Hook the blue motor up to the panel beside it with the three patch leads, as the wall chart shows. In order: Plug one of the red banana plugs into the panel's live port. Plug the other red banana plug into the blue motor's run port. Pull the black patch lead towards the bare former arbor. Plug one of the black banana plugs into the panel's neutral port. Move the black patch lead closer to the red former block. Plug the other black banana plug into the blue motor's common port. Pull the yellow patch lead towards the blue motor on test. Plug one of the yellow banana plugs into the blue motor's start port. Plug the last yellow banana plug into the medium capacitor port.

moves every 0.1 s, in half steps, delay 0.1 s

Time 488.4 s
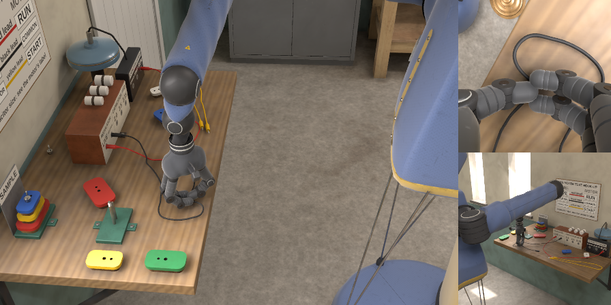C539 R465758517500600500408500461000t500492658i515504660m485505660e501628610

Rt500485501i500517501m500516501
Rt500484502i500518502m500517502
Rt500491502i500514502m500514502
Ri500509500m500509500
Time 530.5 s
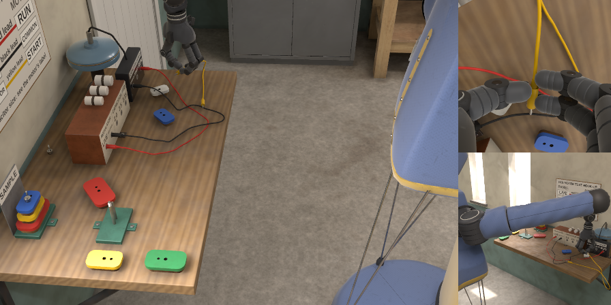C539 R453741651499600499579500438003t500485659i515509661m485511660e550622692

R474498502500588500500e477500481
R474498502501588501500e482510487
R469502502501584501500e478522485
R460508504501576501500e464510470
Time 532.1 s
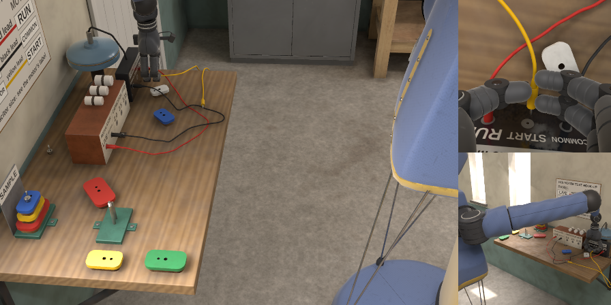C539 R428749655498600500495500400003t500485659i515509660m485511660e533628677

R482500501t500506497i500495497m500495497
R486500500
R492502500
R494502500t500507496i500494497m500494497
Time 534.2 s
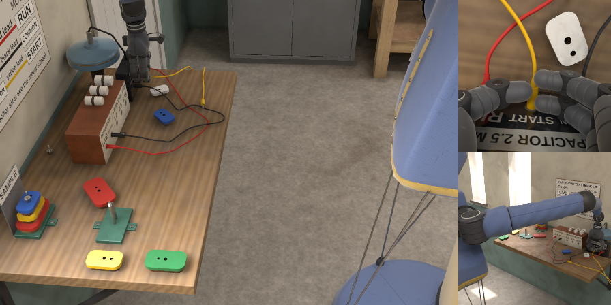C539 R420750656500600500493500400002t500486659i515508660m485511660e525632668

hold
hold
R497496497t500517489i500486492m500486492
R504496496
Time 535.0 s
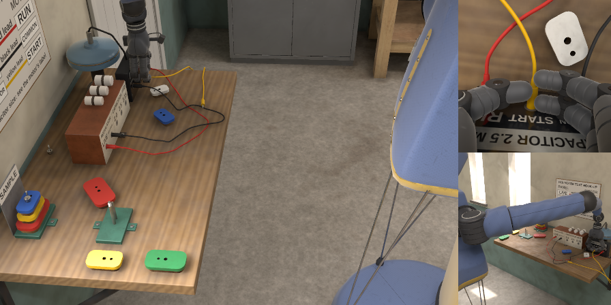C539 R420750656499600500492500400001t500486659i515508660m485511660e526632669

Rt500516489i500487492m500487492
Rt500507494i500497496m500495496
Rt500497499i500507499m500505499
Rt500493501i500511500m500508500
Rt500493500i500511500m500509500
R503498497i500507501
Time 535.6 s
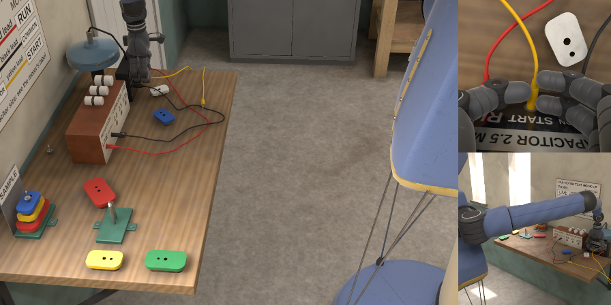C539 R420750656500600500493500400008t500483658i515513659m485514659e526632669

Rt500498499i500502500m500502500
Rt500501500
R509486497500494500500t500501500m500501501
R520466492500486500500
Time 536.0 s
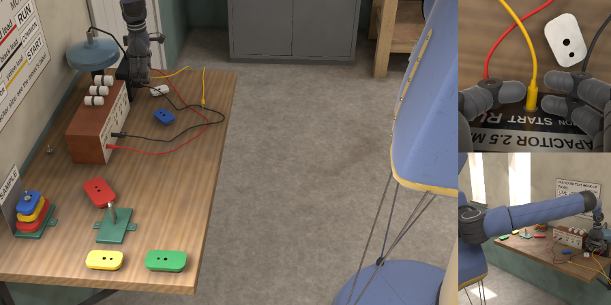C539 R421750656500600500492500400018t500479658i515519660m485519660e526632669

R536454486500464500500e519458515
R552458476500434500500
R563470471500416500500
R570482467500412500500
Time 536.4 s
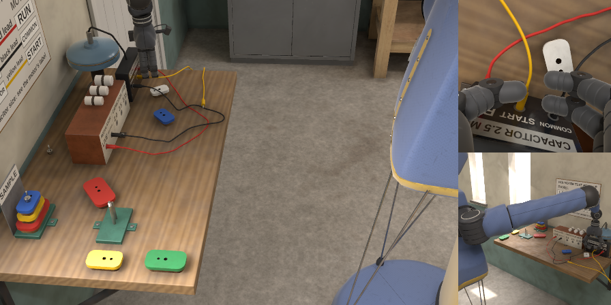C539 R428743653500600500521500402018t500480658i515519660m485520660e532622674

R575492463499410499500e533462524
R576496462499410499500
R576494462499412499500e536490532
R576494462499412499500e533500532
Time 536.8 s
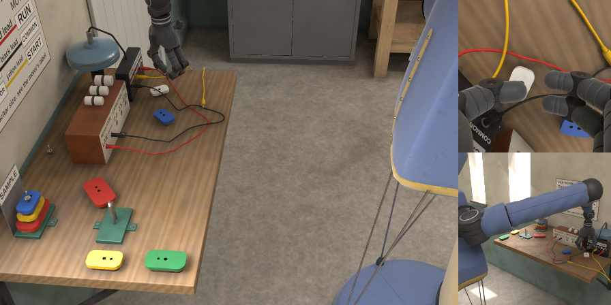C539 R444741646499600501579501438018t500480658i515519660m485520660e540613680

R579498462499416499500e532486525
R581498460499424499500e532482522
R571500464499444499500e529508528
R553506472e520530528
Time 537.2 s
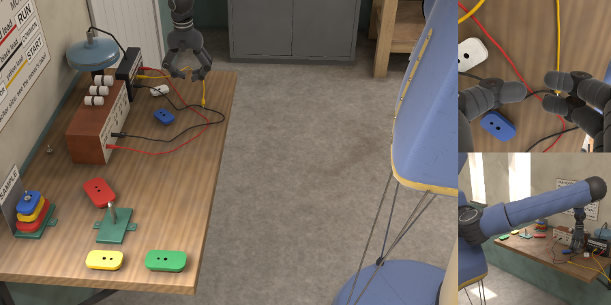C539 R461741638499600501600501497018t500480658i515519660m485520660e549609687

R532508484499496499500
hold
R502496496
hold
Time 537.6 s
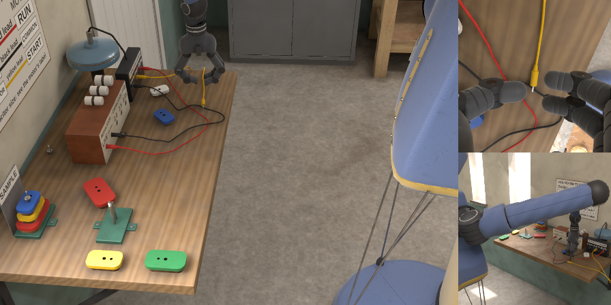C539 R469742634499600500600501509018t500480658i515519660m485520660e552612691

hold
hold
R502524496500504500500t500498500i500502500m500501500
R502550493500508500500
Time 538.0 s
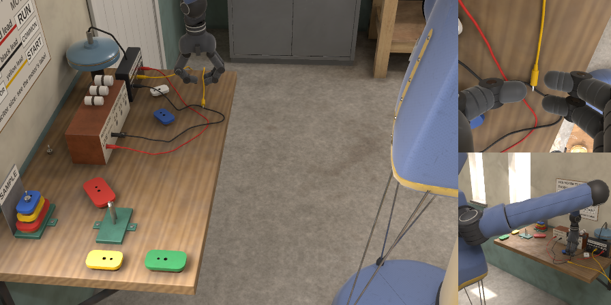C539 R469743634500600500600500508018t500480658i515519660m485520660e552612691

R500560494500508500500
R500554494500506500500
R502546496
R502532496
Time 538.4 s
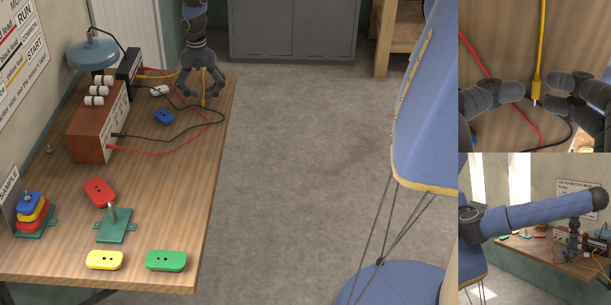C539 R469756633500600500600500503021t500478658i515521660m485520660e548620690

R503522497
R501516499e494508497
R501508499e494506497
Rm500501500
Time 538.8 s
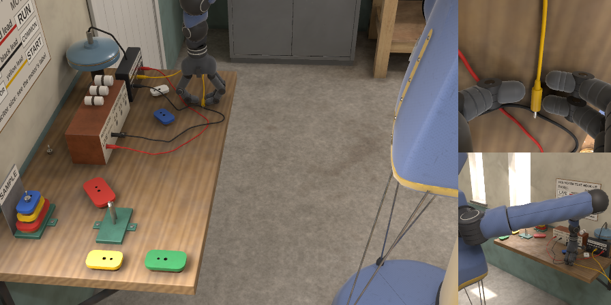C539 R469761633500600500600500503020t500478658i515521660m485520660e547624690

hold
Rt500499501
Rt500504501i500496501m500496501
hold
Rt500504500i500495500m500495500
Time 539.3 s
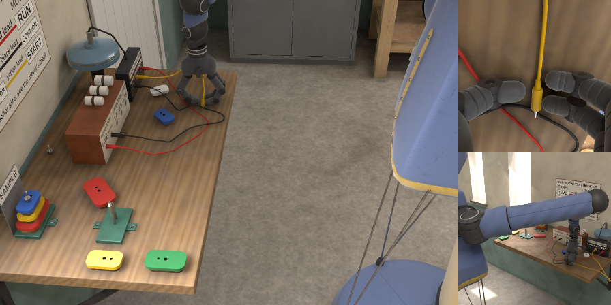C539 R469761633500600500600500503018t500480658i515520660m485519660e547624690

Rt500504500i500495500m500495500
Ri500495500m500495500
Rt500503500i500495500m500495500
Rt500503500i500495500m500495500
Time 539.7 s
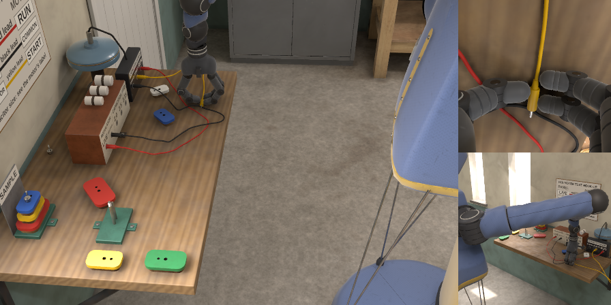C539 R469761633500600500600500503009t500484658i515515660m485514660e547624690

Rt500498500i500495500m500501500
Ri500495500m500501500
Ri500495500
Ri500495500
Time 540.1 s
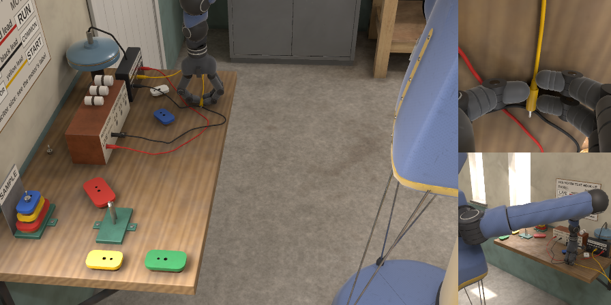C539 R469761633500600500600500503007t500483658i515510660m485513660e547624690

Ri500495500
Rt500504499i500498499m500498499
Rt500510495i500494496m500492496
Rt500516491i500489493m500487493
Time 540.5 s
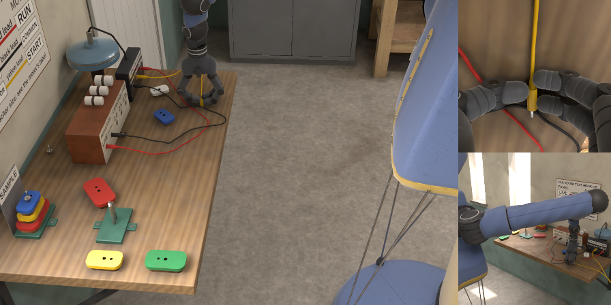C539 R469761633500600500600500503005t500483658i515507660m485513660e547624690

Rt500517490i500487492m500486492
Rt500516491m500487493
Rt500514492i500488493
Rt500512494i500489494m500489495
R503492497t500510495i500491495m500491496
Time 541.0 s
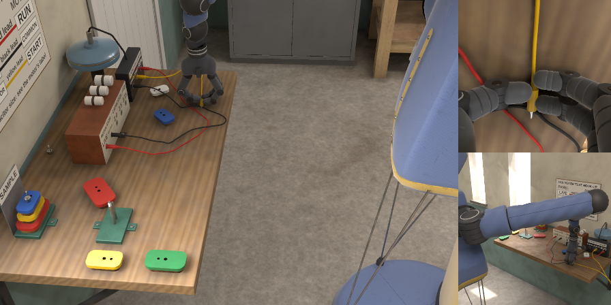C539 R469761633500600500600500503002t500485657i515508659m485511659e547624690

R503484497t500508497i500493497m500493497
R500472497
R500462497
R501452499t500506497i500494497m500495498
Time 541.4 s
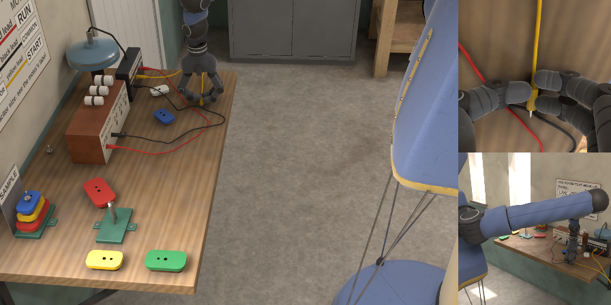C539 R469758633500600500600500503002t500485658i515508660m485511660e548622690

R501450499t500504498i500495498m500497499
R500468497t500503499i500496498
hold
R501498499
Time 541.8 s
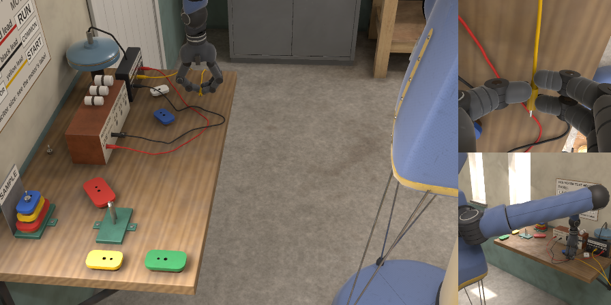C539 R469749633500600500600500503003t500485659i515508661m485511660e550618691

hold
R500494497500502500500t500505497i500495497m500496498
R488478487500512500500
R473462476500524500500e482488481
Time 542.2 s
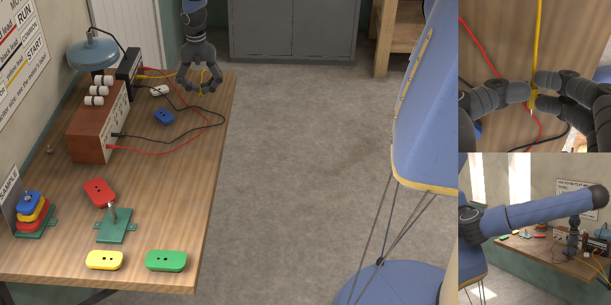C539 R469749633500600500600500503003t500485659i515508661m485511660e550618691

R456458465500552500500e470492471
R445464453500578500500t500507497i500494497m500494498
R437480447500588500500
R433490445499590501500t500508496i500493496m500494497
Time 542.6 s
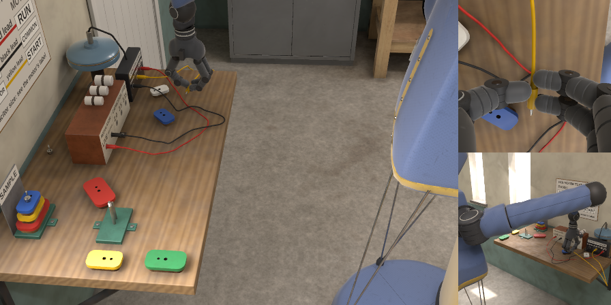C539 R460742626500600499594500465002t500485659i515507661m485511660e544616685

R433496445499592501500i500492496m500493496e446534454
R433498445500592503500t500509495m500492496e447530449
R433504445501590504500e445534444
R432512448501588504500t500510494i500491495e445538442
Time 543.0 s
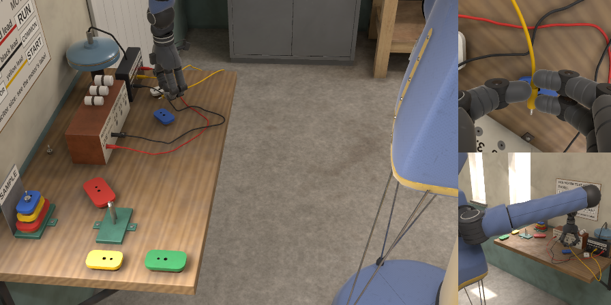C539 R444741614498600498549499413002t500485659i515507661m485511661e532623674

R428522455500578503500m500491495e444524432
R426530465500562503500t500511493i500490494e447522429
R438526481501534504500e462526448
R459516494t500512493m500490495e477520467
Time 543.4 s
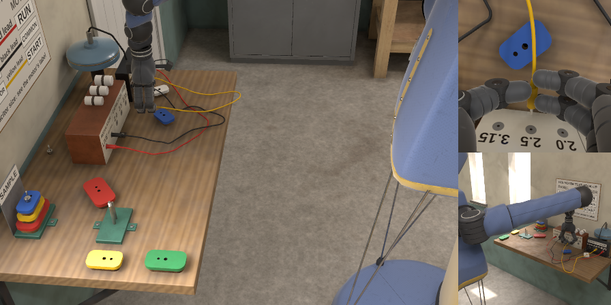C539 R428746605496600500492499400002t500485659i515507661m485511661e520628660

R482504501
Rt500513492i500489493m500489494
hold
R501498499501500501500t500514491i500488493m500488493
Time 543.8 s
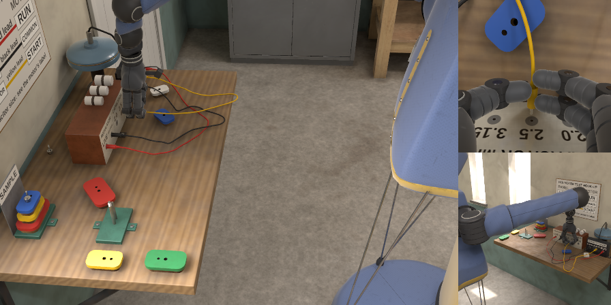C539 R422748604495600500488500401002t500485660i515507661m485511661e518630656

hold
R494500497500498500500
R486500497500496497500t500516490i500487492m500487493
R485500498
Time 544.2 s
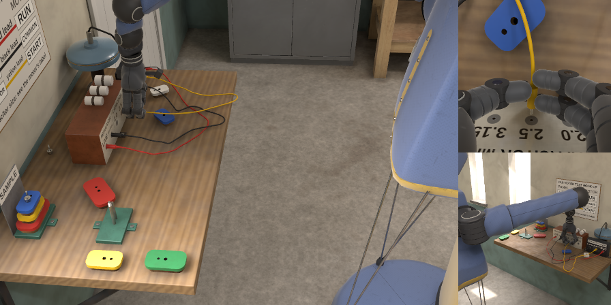C539 R422749604495600500488500401002t500485660i515507661m485511661e517630655

R489502500
R493502501t500517489i500486491m500486492
R494502500
R494502497t500518488i500485490m500485491
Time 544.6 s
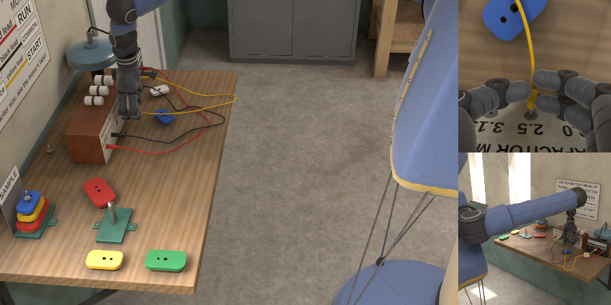C539 R419750604496600500489500401002t500485660i515507661m485511661e515631652

R494500497
R493498498
R492498500
hold
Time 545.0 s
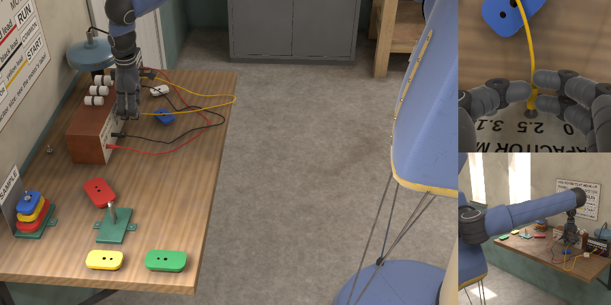C539 R417750604496600501489500401001t500485660i515507661m485511661e515632651

hold
hold
R496496498500500497500
R492494497499500493500
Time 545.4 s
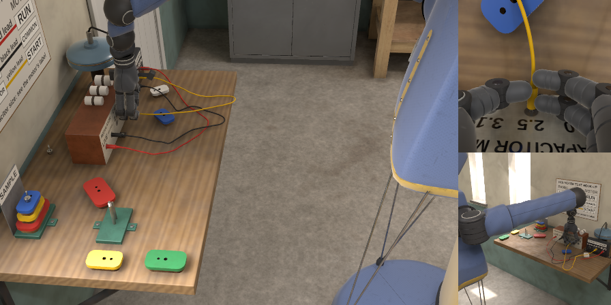C539 R417750605496600501489500401001t500485660i515507661m485511661e514632651

R487494498
R485496498500500497500
R483496499
R486496500
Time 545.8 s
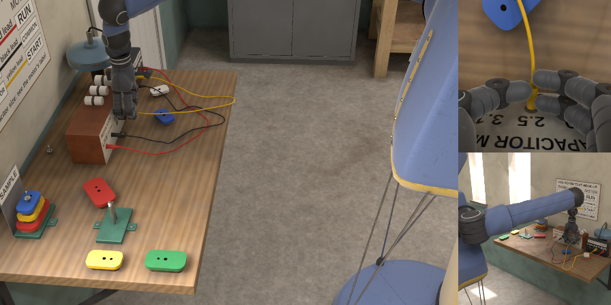C539 R415750605499600500489500401001t500485660i515507661m485511661e512632646

hold
R489496500
hold
hold
